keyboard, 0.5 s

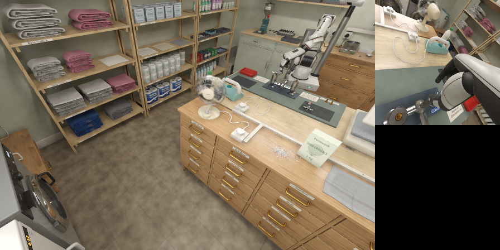R 842 604 1375, -3 100 -1, -100 -3 -3, 24, tips 21 35 177, 22 99 178, 9 61 105, -14 57 94, -30 55 85. Base. Camera 1662, 2 66 75, 100 -2 0

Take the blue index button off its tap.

> a32 f3 w68 j1
